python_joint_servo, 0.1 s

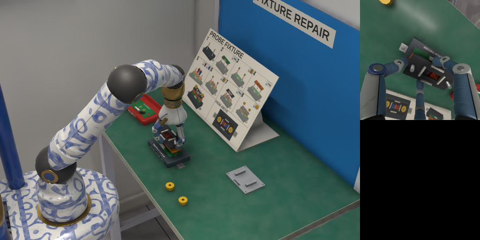R joints 31 36 64 110 -37 58 -48, 459 134 76, -1 1 -100, -15 99 1, 59, tips 0 -36 146, 33 19 147, -33 19 147. Torso joints 499. Base. Camera -8 -1093 1131, 30 75 -60, 93 -37 0
arm.servo_j([0.534, 0.628, 1.115, 1.922, -0.651, 1.020, -0.846])
arm.gripper.move(0.059)
arm.move_thumb(0.000, -0.036, 0.146)
arm.move_index(0.033, 0.019, 0.147)
arm.move_middle(-0.033, 0.019, 0.147)
torso.move(0.499)
base.move(0.000, 0.000, 0.000)

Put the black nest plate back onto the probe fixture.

arm.gripper.move(0.060)
arm.move_thumb(0.000, -0.037, 0.146)
arm.move_index(0.034, 0.020, 0.147)
arm.move_middle(-0.034, 0.020, 0.147)
